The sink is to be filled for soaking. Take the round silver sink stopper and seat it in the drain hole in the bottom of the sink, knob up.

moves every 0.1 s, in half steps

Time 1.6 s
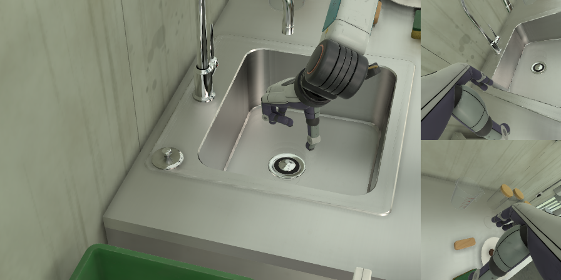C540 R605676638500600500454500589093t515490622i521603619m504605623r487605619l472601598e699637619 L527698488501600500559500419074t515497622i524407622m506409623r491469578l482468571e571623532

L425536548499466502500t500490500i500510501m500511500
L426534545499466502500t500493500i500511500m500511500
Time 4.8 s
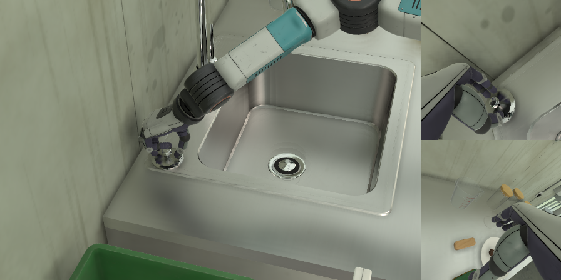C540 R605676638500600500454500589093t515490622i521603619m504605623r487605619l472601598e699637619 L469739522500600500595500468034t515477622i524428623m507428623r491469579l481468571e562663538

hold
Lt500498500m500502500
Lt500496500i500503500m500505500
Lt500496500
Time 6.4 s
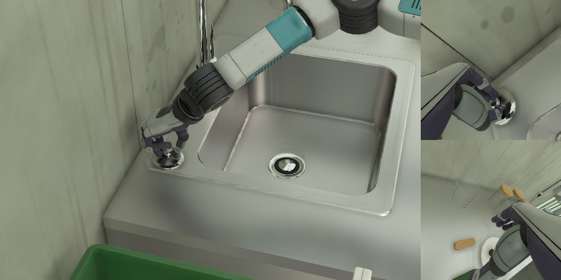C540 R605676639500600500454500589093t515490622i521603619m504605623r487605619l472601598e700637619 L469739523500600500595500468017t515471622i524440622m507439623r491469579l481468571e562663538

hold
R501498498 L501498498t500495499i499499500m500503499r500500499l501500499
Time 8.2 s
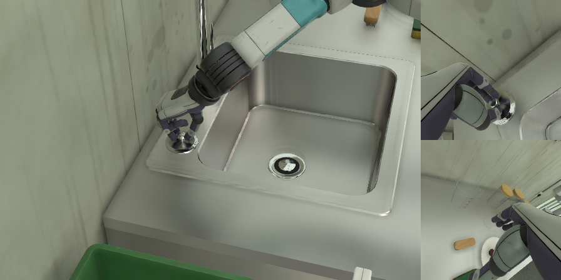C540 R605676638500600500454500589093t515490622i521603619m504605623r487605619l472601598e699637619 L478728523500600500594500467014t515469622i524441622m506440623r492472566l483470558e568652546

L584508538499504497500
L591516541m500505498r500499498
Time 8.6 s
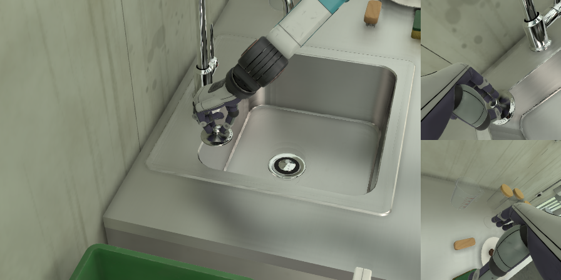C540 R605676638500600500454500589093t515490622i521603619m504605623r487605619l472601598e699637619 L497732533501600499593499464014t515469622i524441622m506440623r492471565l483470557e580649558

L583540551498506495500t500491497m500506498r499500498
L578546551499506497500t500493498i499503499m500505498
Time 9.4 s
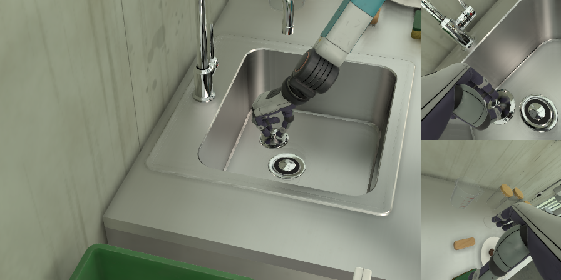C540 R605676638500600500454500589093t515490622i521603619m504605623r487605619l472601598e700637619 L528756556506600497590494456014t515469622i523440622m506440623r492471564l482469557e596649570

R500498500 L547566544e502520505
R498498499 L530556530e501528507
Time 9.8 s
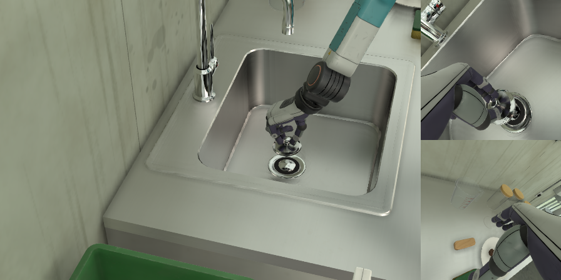C540 R605676638500600500454500589093t515490622i521603619m504605623r487605619l472601598e700636619 L536769563506600497590493456014t515469622i523440622m506440623r492471564l482469557e596654571

R500500500 Lt500492498
hold
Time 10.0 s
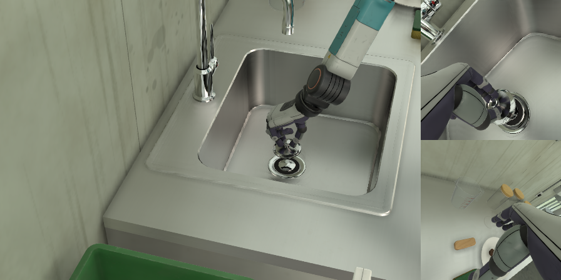C540 R605676638500600500454500589093t515490622i521603619m504605623r487605619l472601598e699637619 L536770563506600497590493456014t515469622i523440622m506440623r492471564l482469557e595654570

R503498499 L503496499
L503502499
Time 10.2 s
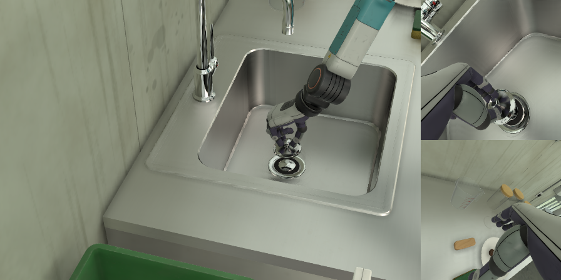C540 R605676638500600500454500589093t515490622i521603619m504605623r487605619l472601598e699637619 L536769563506600497590493456014t515469622i523440622m506440623r492471564l482469557e595654570

L500518500
L501536498
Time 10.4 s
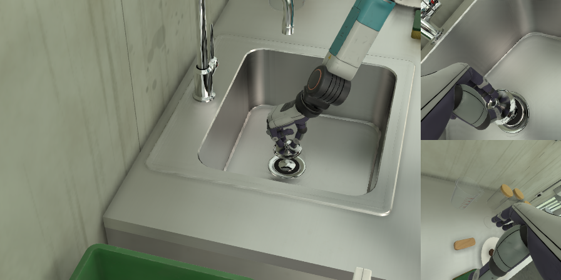C540 R605676638500600500454500589093t515490622i521603619m504605623r487605619l472601598e700637619 L536771563506600497590493456014t515469622i523440622m506440623r492471564l482469557e595656571

L503544499
L503542499
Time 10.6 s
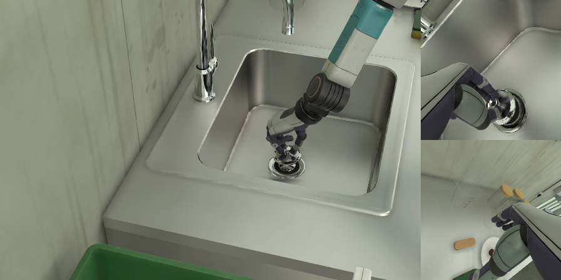C540 R605676638500600500454500589093t515490622i521603619m504605623r487605619l472601598e700637619 L536776563507600497590493456014t515469622i523440622m506440623r492471564l482469557e595661571

L503530499
L501522498
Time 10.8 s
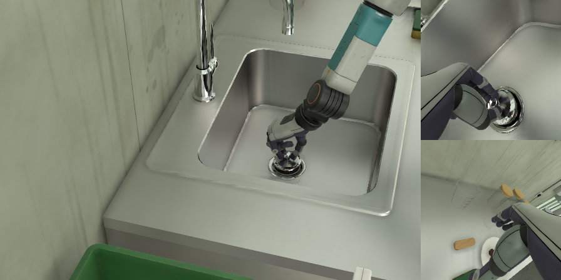C540 R605676638500600500454500589093t515490622i521603619m504605623r487605619l472601598e700637619 L536779563507600497590493456014t515469622i523440622m506440623r492471564l482469557e595665571

L500516500
L501514498
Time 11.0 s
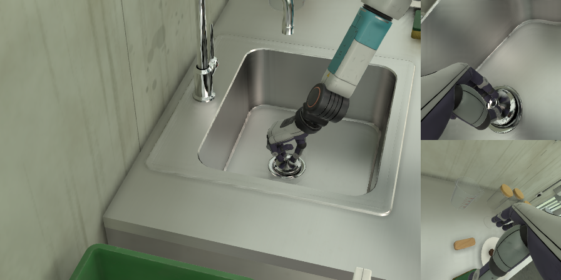C540 R605676638500600500454500589093t515490622i521603619m504605623r487605619l472601598e700637619 L536782563507600497590493456014t515469622i523440622m506440623r492471564l482469557e595667571

L500508500
R501498498
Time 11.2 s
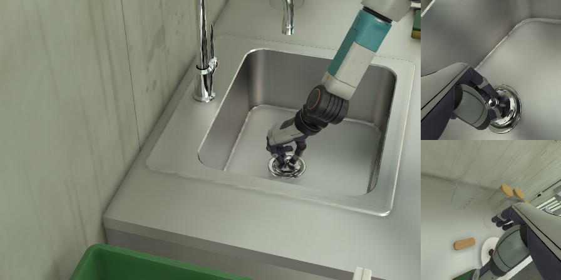C540 R605676639500600500454500589093t515490622i521603619m504605623r487605619l472601598e699637619 L536783563506600497590493456014t515469622i523441622m506441623r492471564l482469557e595668571

Lt500490497
R500498500 L501502498t500489496m499505498l501500500
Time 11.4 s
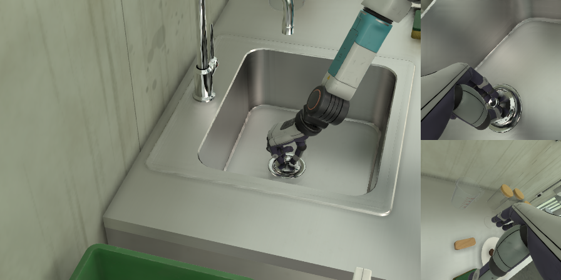C540 R605676638500600500454500589093t515490622i521603619m504605623r487605619l472601598e699637619 L536783563506600497590493456014t515469622i523441622m506441623r492471564l482469557e595668571

L500502500t500492497m500504498
L500500500t500498500i500501500m500501500r500500499l501500500
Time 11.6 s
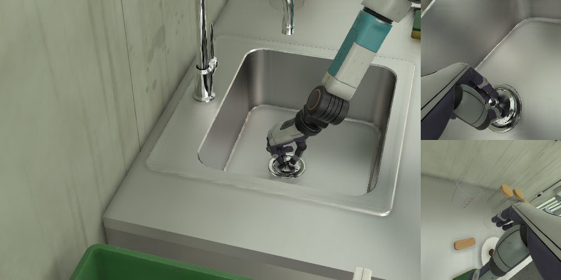C540 R605676638500600500454500589093t515490622i521603619m504605623r487605619l472601598e699637619 L536783563506600497590493456013t515469622i523441622m506441623r492471564l483469557e595668571

L500498500t500501500i500499500m500499500r500500501l500500501
R500500500 Lm500499500r500500501
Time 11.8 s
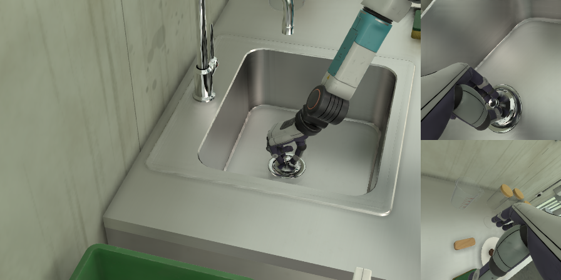C540 R605676638500600500454500589093t515490622i521603619m504605623r487605619l472601598e699637619 L536783563506600497590493456015t515470622i523440622m506440623r492471564l483469557e595668571

Lt500501500i500498500m500499500r499500500
L500496500m500499500r500500499
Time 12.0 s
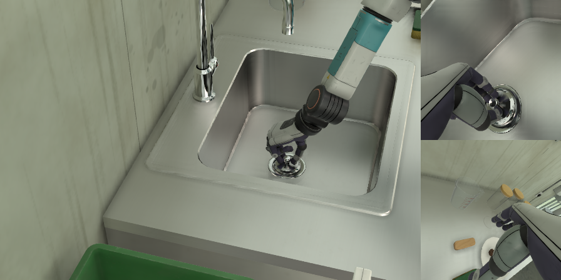C540 R605676639500600500454500589093t515490622i521603619m504605623r487605619l472601598e700637619 L536783563506600497590493456017t515471622i523439622m506439623r492471565l482469557e595668571

L501490498t500503500i500496500m500496500
L501474498t500506500i500492501m500490500r500500503l500500502
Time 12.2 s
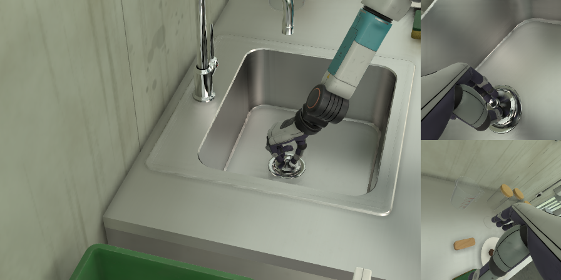C540 R605676638500600500454500589093t515490622i521603619m504605623r487605619l472601598e700637619 L536782563506600497590493456019t515472622i523438622m506438623r492471565l482469557e595667571

L501458498t500508500i500487501m500487500r500500505l500500508e500460500
L503438497t500510500i500485501m500487500r500498509l500500506e501438498
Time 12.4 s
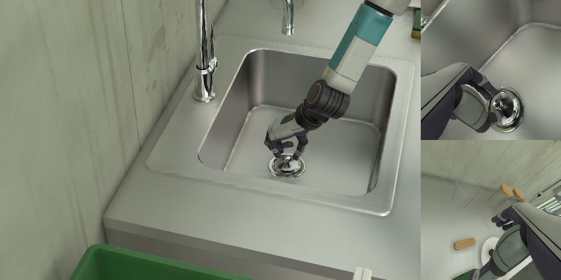C540 R605676638500600500454500589093t515490622i521603619m504605623r487605619l472601598e700637619 L536778563506600497590493456031t515476622i524431623m506431623r492472568l482469560e596663571

Re502502501 L509422495t500510500i500485500m500488500l500499508e499418491
L517412490t500511500i500487500m500489500r500499504e502402486
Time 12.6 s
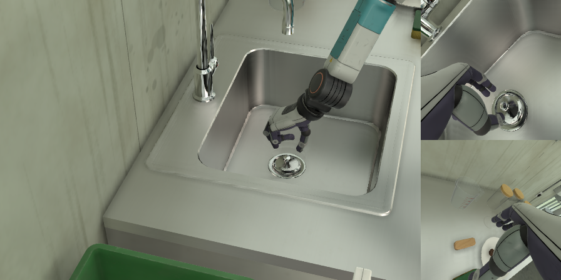C540 R605676638500600500454500589093t515490622i521603619m504605623r487605619l472601598e699637619 L537769563506600497590493456045t515482622i524422623m506423623r492470573l482469564e596654571

L525408487m500492500r499499504l500499506e505394478
L530408485i500497500e513396475
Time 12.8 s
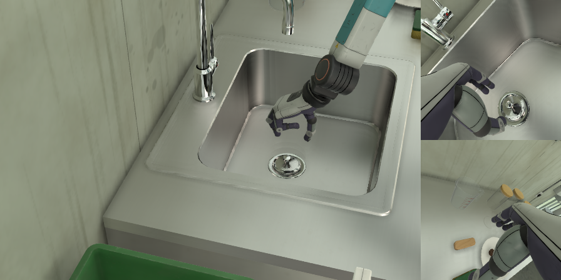C540 R605676638500600500454500589093t515490622i521603619m504605623r487605619l472601598e699637619 L540759561506600497590493456058t515488622i524414623m506417623r492470575l482469568e597643569

L530408485r500499503e516398468
L528412486i500501500e518402462
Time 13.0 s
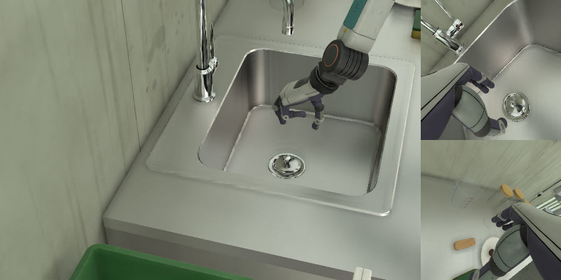C540 R605676639500600500454500589093t515490622i521603619m504605623r487605619l472601598e700637619 L542752560506600497590493456060t515489622i524414623m506415623r491469577l482468569e599631565

L525420487e519412460
L517438490e515432465
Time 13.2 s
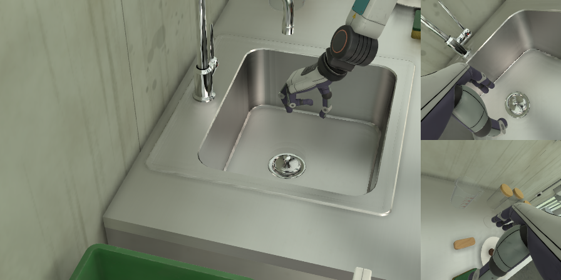C540 R605676638500600500454500589093t515490622i521603619m504605623r487605619l472601598e700637619 L546740558506600497590493456060t515490622i524415623m506415623r492469578l482468570e601622561

L511458494e510454472
L506480496e506478485
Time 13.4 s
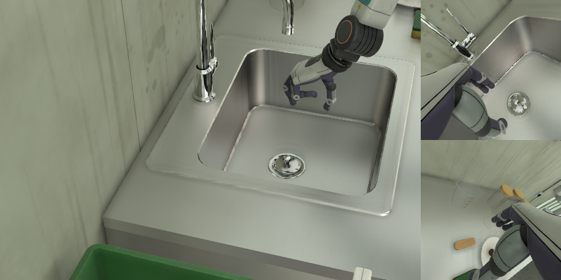C540 R605676638500600500454500589093t515490622i521603619m504605623r487605619l472601598e699637619 L547736558506600497590493456060t515490622i524415623m506415623r492469578l482468570e603616558

hold
L501498498l500499501
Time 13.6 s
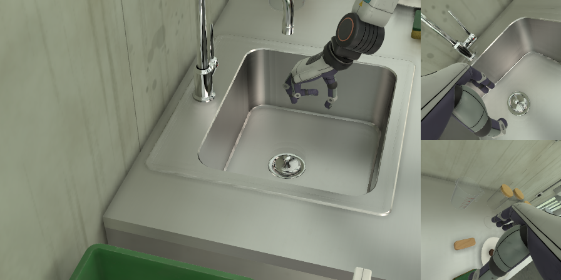C540 R605676638500600500454500589093t515490622i521603619m504605623r487605619l472601598e699637619 L547735558506600497590493456060t515490622i524415623m506415623r492469578l482468570e603616558

hold
R503498499 L500500500
hold
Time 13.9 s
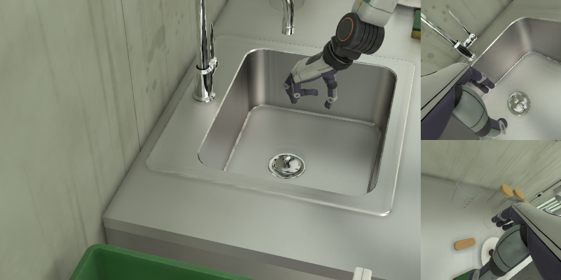C540 R605676638500600500454500589093t515490622i521603619m504605623r487605619l472601598e699637619 L547735557506600497590493456060t515490622i524415623m506415623r492469578l482468571e603615558

hold
hold
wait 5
